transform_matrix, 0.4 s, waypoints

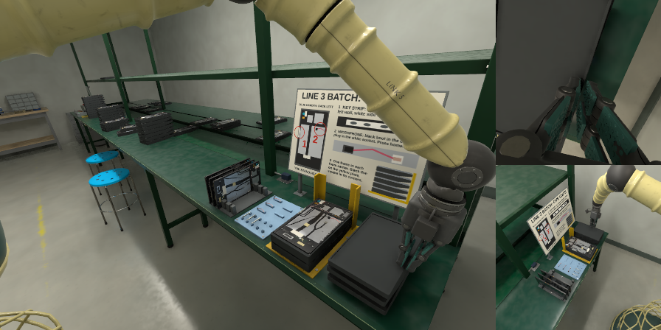R 684 -643 84, 4 14 -99, -20 -97 -15, 8. Camera 192 -614 503, 71 57 -41, 59 -80 -9
matrix: 0.979 -0.199 0.039 0.684 -0.203 -0.969 0.140 -0.643 0.010 -0.145 -0.989 0.084; gripper: 0.008

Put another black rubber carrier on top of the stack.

matrix: 0.978 -0.208 0.030 0.684 -0.210 -0.967 0.143 -0.643 -0.001 -0.147 -0.989 0.081; gripper: 0.009
